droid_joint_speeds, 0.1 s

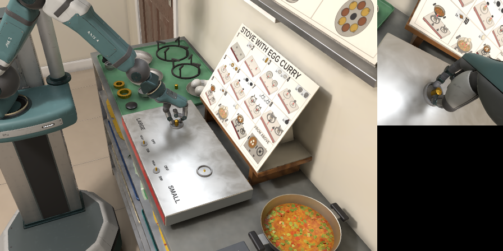R joints -67 26 113 3 0, 266 518 82, 0 1 -100, 40 92 1, 4, tips 10 33 123, 21 59 125, 7 44 69. Torso joints 611. Base. Camera 1222 180 887, -72 29 -63, 37 93 0

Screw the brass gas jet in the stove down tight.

[0.00, 0.00, 0.00, 0.00, 0.00, 1.00, 0.011, 0.025, -0.007, 0.001, -0.019, -0.009, 0.000, 0.000, 0.000, 0.000, 0.000, 0.000, 0.00]
